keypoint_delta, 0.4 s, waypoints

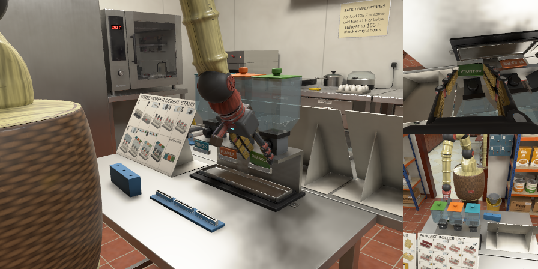R 153 273 853, 44 75 49, -67 -9 73, 69. Base. Camera 435, 0 24 97, 100 2 0

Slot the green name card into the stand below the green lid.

R496504504502494498514506486 B500500500
